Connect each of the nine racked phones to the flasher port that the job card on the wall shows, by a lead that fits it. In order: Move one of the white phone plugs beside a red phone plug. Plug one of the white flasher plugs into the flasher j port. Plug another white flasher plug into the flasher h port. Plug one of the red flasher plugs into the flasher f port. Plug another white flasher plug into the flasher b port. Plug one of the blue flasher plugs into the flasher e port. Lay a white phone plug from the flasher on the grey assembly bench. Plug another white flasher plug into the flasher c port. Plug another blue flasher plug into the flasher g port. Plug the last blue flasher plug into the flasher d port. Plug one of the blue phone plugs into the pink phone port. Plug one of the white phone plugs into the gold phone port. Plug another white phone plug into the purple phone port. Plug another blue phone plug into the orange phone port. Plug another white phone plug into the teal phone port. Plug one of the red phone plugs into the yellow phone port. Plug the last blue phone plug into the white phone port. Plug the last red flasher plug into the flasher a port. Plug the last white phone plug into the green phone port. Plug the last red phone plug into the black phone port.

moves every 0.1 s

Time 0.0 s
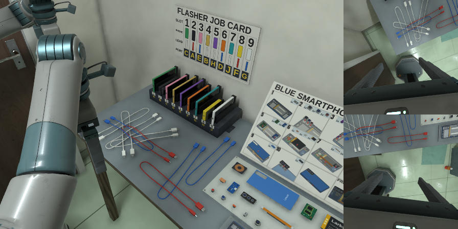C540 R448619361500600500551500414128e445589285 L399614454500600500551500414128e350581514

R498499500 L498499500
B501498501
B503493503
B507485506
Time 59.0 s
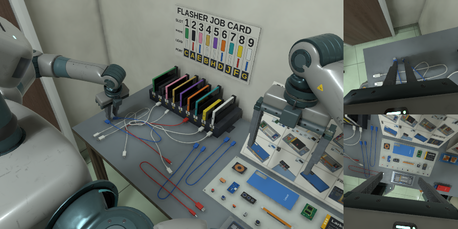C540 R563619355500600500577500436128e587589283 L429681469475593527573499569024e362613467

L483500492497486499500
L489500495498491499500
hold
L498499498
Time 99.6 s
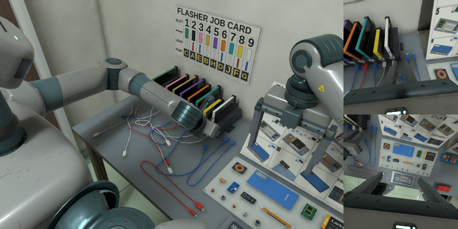C540 R563620355500600500577500436128e587589283 L542673432545574550574500433024e443617453

L539514500e527507479
L533519514
L524519518
L514513514
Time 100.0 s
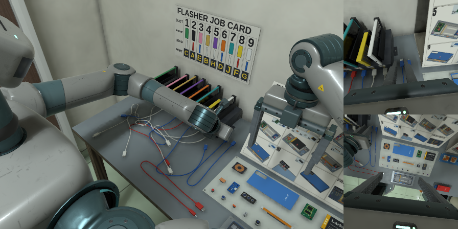C540 R563620355500600500577500436128e587589283 L552678435544575550575500434024e451619447

L506506509
L502502504
hold
hold
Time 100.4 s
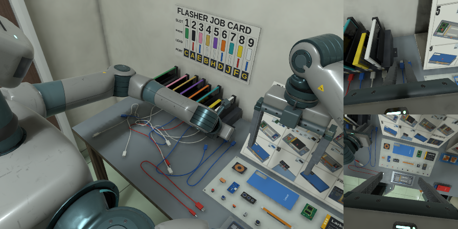C540 R563619355500600500577500436128e587589283 L554680437545574550574500433024e451620447

hold
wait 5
L499503500500501500500
L499508499
L499512499500501500500
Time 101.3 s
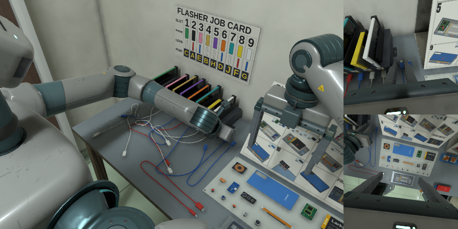C540 R563619355500600500577500436128e587589283 L554682437545574549574500433024e451621447

L500513498500501500500
L500511499
L499508499
hold
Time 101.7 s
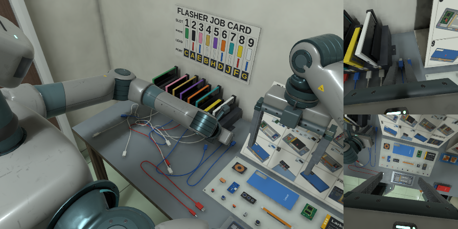C540 R563619355500600500577500436128e587589283 L554686437545574549573500432024e451624446

hold
hold
L499499500500500500476
hold
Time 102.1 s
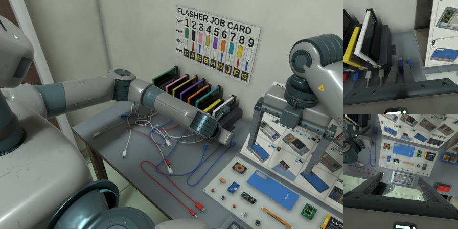C540 R563619355500600500577500436128e587589283 L554686437545574549573500432015e450624446

hold
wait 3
L496489497
L492479493e499488505
L482466484e498482508
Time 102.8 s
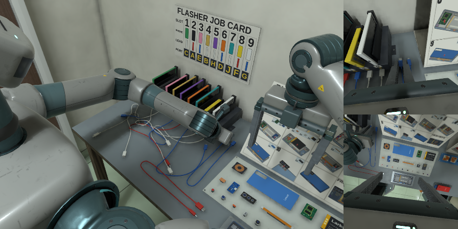C540 R563620355500600500577500436128e587589283 L554685436545574549573500432015e450623447

L473458476e497479509
L469451475500500500500e496476510
L469447479e496472510
L472445487
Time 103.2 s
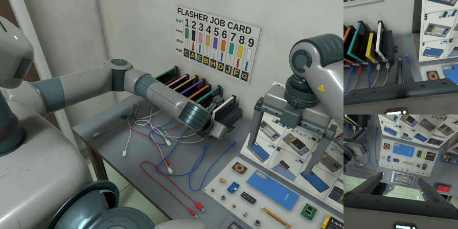C540 R563619355500600500577500436128e587589283 L546671429546574549573500432015e449615450

L474443495
L474447501500500501500
L473453507
L470467517e475480518
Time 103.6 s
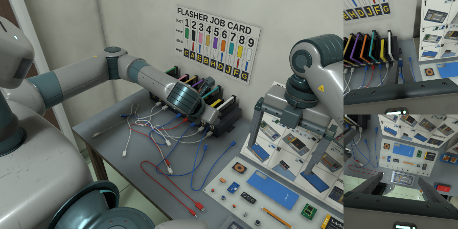C540 R563620355500600500577500436128e587589283 L537653427546574549573500432015e445605454

L467481526500500500500e466487521
L463497535e454497525
L460508541e447505525
L459515543e442510524
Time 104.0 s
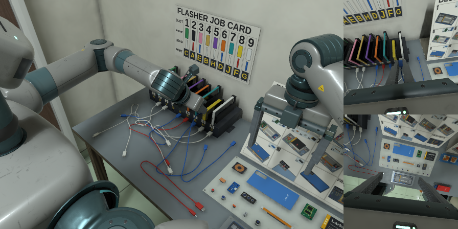C540 R563619355500600500577500436128e587589283 L525647438546574549573500431015e431603462

L459519544e442511520
L460523542e441514517
L461526540e442513514
L461530539
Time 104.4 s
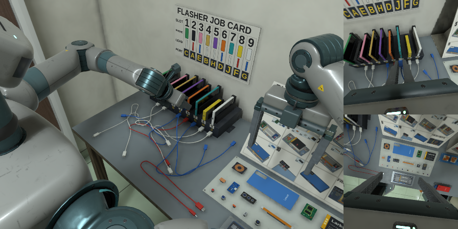C540 R563619355500600500577500436128e587589282 L512655452546574549573500431015e411607468

L462532538
L462535537500501500500
L463536536
L467537535e452514499
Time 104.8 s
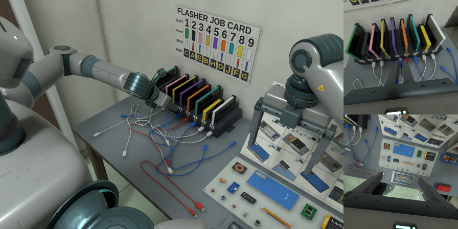C540 R563619355500600500577500436128e587589283 L499667465546575548572500431015e392613470

L473538534e460512498
L484536529
L494532522
L501522514
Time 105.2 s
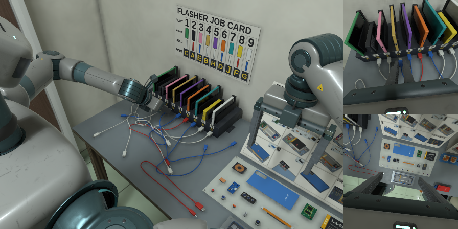C540 R563619355500600500577500436128e587589283 L493679475546574548572500431015e381617469

L503514508
L502506504
L501503501
L500501500
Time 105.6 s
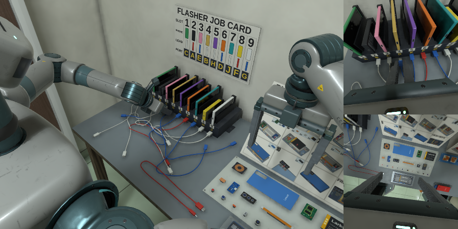C540 R563619355500600500577500436128e587589283 L493683478546574548572500431015e381619469

hold
hold
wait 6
L501499501
L502500502501500500500
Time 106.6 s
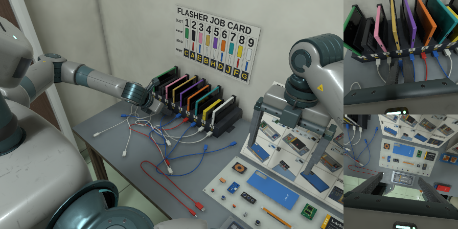C540 R563619355500600500577500436128e587589283 L494684478546574548572500431015e382619469

L504500504501500499500
L506500506
L507499507
L508499507
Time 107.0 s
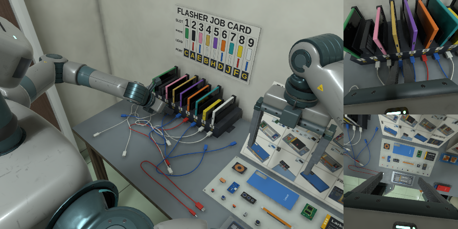C540 R563619355500600500577500436128e587589283 L496684480547574549572500431015e383619469

L508499508
L508499509
L508499509
hold
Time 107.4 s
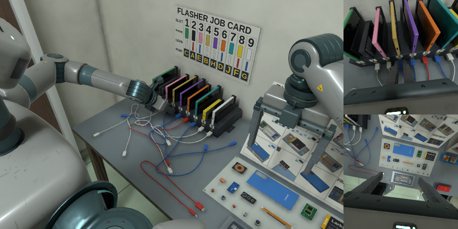C540 R563619355500600500577500436128e587589283 L497684481546575548572500431015e385619469

L505499507502500499500
hold
L503499505
L501499503
L500499501
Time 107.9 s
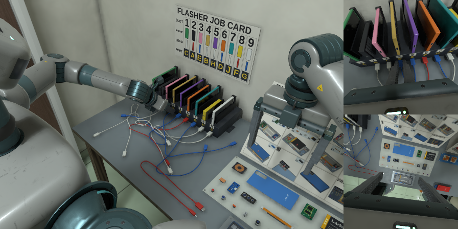C540 R563619355500600500577500436128e587589283 L497684481546575548572500431015e385619469

L498499499e498499500
hold
hold
hold
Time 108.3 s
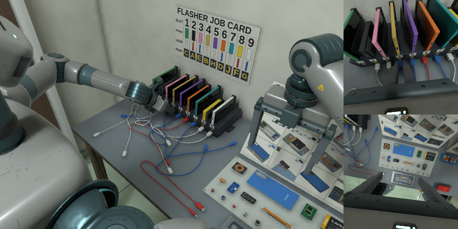C540 R563619355500600500577500436128e587589283 L497684481547573549572500431015e384619469

L499499499
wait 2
L499499499500500500515
L498499499500500500509
hold
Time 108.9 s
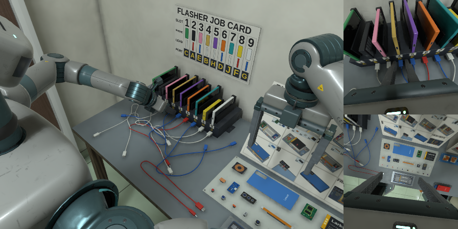C540 R563619355500600500577500436128e587589283 L497684481547573549572500431024e384619469

hold
L498496498
L496491496
L492482495
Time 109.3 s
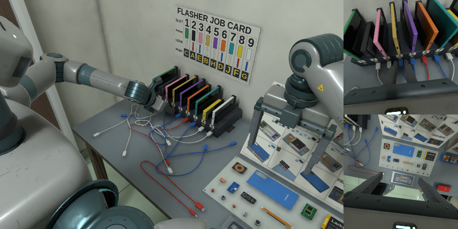C540 R563619355500600500577500436128e587589282 L496682480547573549572500431024e384619469

L486472496
L479464501501499499500
L474459507502499498500
L474462510502500498500e470479501
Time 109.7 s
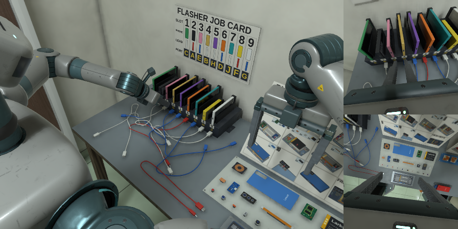C540 R563619355500600500577500436128e587589282 L491673481547572550573500431024e377614469

L479470510502500498500e476483500
L486481507e484488500
hold
hold
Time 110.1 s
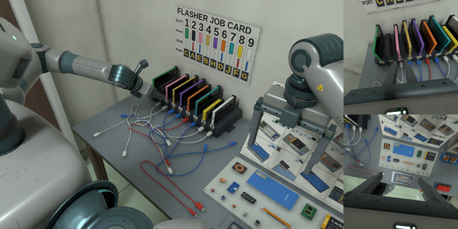C540 R563619355500600500577500436128e587589283 L485665483549571551572500431024e370609469

hold
B499500500
B493496500
B481489500
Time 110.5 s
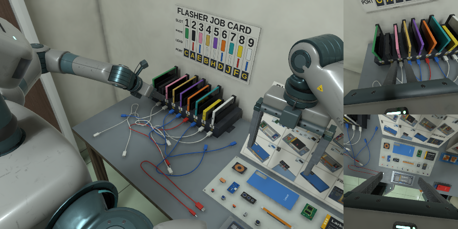C540 R563620354500600499577500436128e586589281 L485665482549571551572500431024e370609468

B467482500
B457477500
B451474500
B449472500
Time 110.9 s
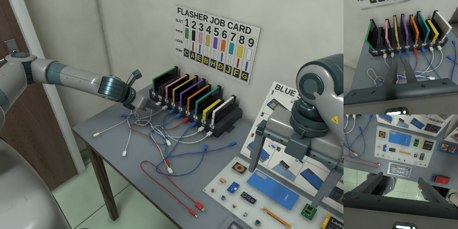C540 R558619331500600500577500436128e583589262 L480664460549571551572500431024e366608450

B452474500
B460478500
B472485500
B485492500
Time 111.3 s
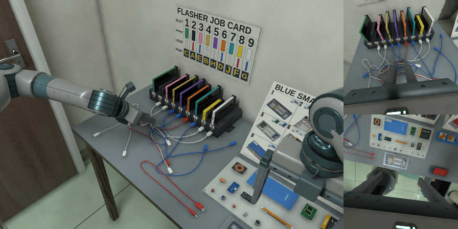C540 R555619314500600500577500436128e579589244 L477664443548571552573501431024e363609430

hold
hold
hold
hold
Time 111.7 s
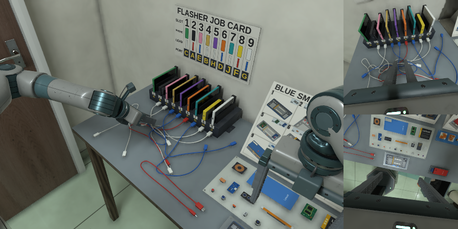C540 R555620316500600500577500436128e579589243 L477665444548571551573500431024e362609429

hold
hold
hold
hold
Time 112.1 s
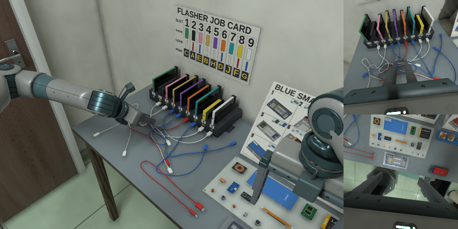C540 R555619315500600500577500436128e579589242 L477665443549571551572500431024e362609429

hold
hold
hold
L498499500499498501500
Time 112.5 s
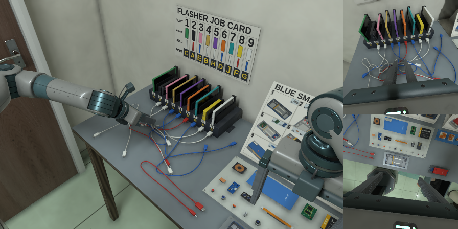C540 R555619315500600500577500436128e579589242 L477665443548571551573500431024e362609429

L497500502498495501500
L494501505495489503500
L492501507493485504500
L490501509491481505500
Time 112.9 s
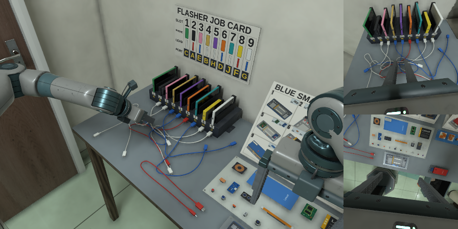C540 R555619315500600500577500436128e579589242 L475665445539575552581499441024e365608430

L489502510490479506500
L488502510490478506500
L487503510490478505500
L488502509490478504500e520494502
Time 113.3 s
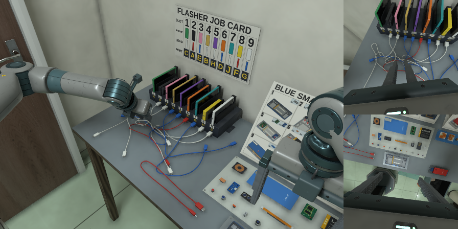C540 R555619315500600500577500436128e579589242 L472666449521584551593498463024e373607430

L487502510491478503500e519496501
L488502510492477503500e518496501
L487502510492477502500e517501500
L487503510493476501500e514501500
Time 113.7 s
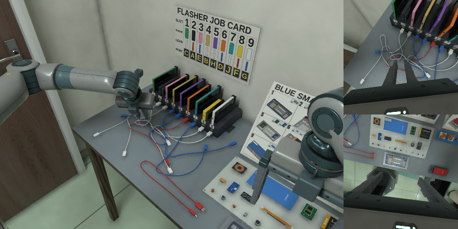C540 R555619315500600500577500436128e579589242 L468667452508588546599499486024e378606431

L487502511494476501500e512502500
L487502511495476500500
L488502511495476500500
L487503511496476500500
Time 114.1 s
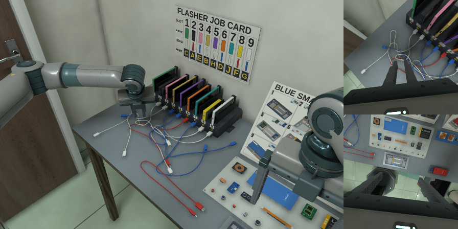C540 R555619315500600500577500436128e579590242 L464668456495592540599499514024e382607431

L487503511497476500500
L486503511499476500500
L487503511500476500500
L487502511501476500500
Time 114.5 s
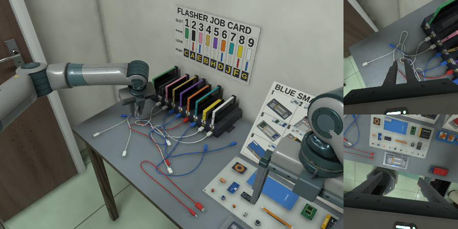C540 R555619315500600500577500436128e579590242 L459670460483593534589500545024e385608430

L487502512501476500500
L487502512502476501500e512502498
L486503511502476502500e514495499
L486504511503476503500e515492499
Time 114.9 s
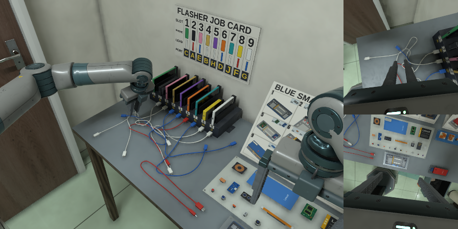C540 R555619315500600500577500436128e579589242 L456671464474592530576500566024e388609430

L485505513504476503500e516495499
L484506514504476504500e518499498
L483508515504477505500e519500497
L482511516504477506500e522502496
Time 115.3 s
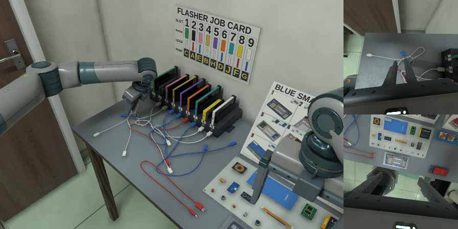C540 R555619315500600500577500436128e579589242 L450673469462589524554500584024e393607430

L481512517505477507497e524504495
L480513517505478508500
L481512516504479507500
L485509513503484506500
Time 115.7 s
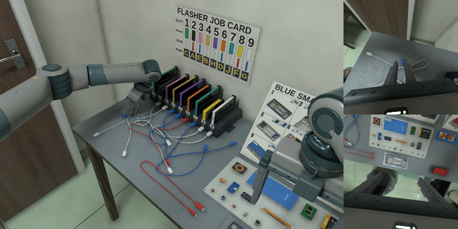C540 R555619315500600500577500436128e579589242 L444678475448584515527499596021e401609428

L490505508503488504500
L494502504
hold
L497500501
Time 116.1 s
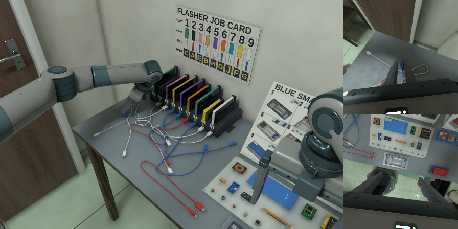C540 R555619315500600500577500436128e579589242 L442679477445582513520498598021e405611427

hold
hold
hold
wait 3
L500506499498499500500
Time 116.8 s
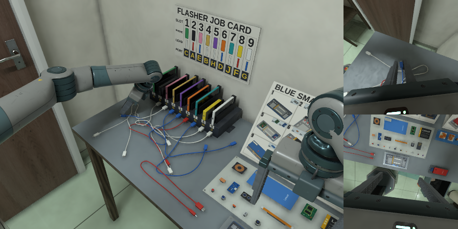C540 R555619315500600500577500436128e579589242 L442680477445582513520498598021e405611427

L501512500496499500500
L501515499496499500500
L501513499
L500508499
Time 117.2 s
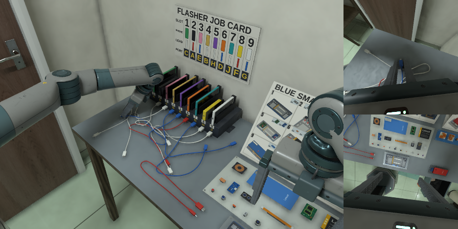C540 R555620315500600500577500436128e579589242 L442684477444583509519502598021e408613426

hold
hold
L499499499500500500479
hold
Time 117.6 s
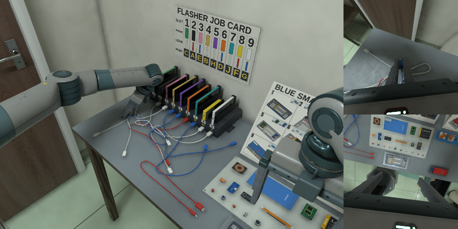C540 R555619315500600500577500436128e579589242 L442685477444583509519502598012e409614426

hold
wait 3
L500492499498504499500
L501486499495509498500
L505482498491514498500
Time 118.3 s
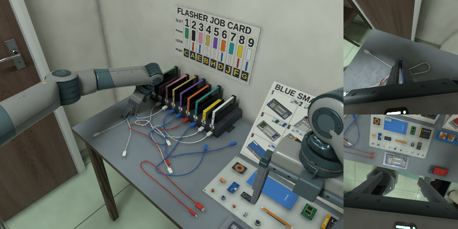C540 R555619315500600500577500436128e579589242 L443683477445583510523504597012e407612426

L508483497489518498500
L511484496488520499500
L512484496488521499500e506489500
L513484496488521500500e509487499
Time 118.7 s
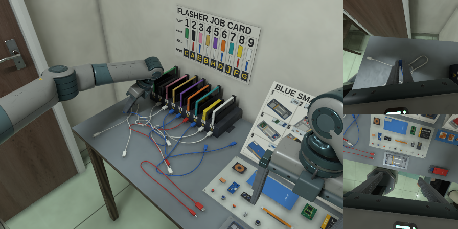C540 R555619315500600500577500436128e579589242 L446678476449585510544516589012e407609427

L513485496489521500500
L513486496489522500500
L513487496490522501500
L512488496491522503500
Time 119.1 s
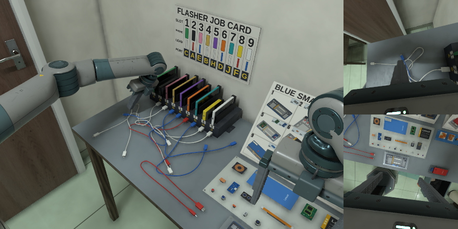C540 R555619315500600500577500436128e579590242 L450674475451587511562525574000e408605427

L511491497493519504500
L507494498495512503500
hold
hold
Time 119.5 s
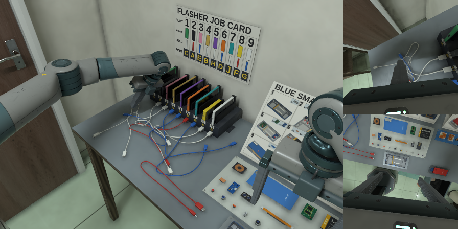C540 R555619315500600500577500436128e579590242 L454671475451586514574533558000e411604426

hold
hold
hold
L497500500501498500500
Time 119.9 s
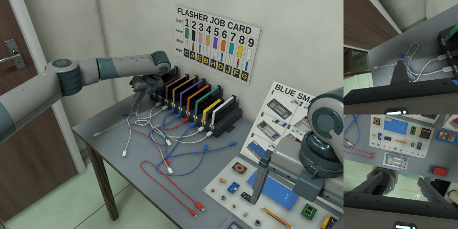C540 R555619315500600500577500436128e579590242 L454671475451586514574533558000e411604426

L496502501503496499514
L492505502506491499508
L489507504509487499500
L487509505511483499505
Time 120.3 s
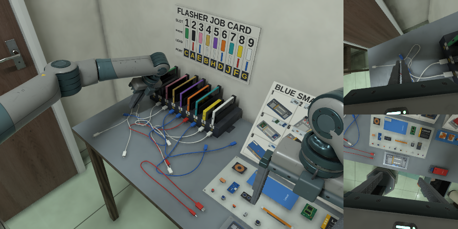C540 R555619315500600500577500436128e579590242 L452673476450585515569529566006e410605427

L486510506512482498509
L485510506512481498500
L485510505512481498505
L485510505512482498500
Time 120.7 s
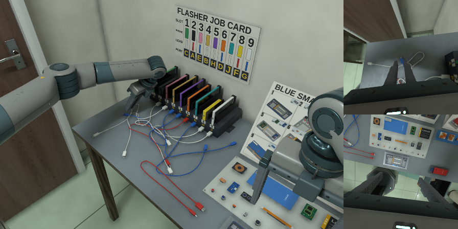C540 R555619315500600500577500436128e579590242 L448676477448584515556519581020e408608427

L486509505511483498500
L490507504509487499500
L493505502506490499500
L496502501
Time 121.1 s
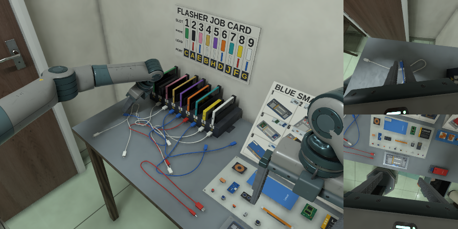C540 R555619315500600500577500436128e579590242 L444679479447583516540508591020e406610427

hold
L498500500
hold
hold
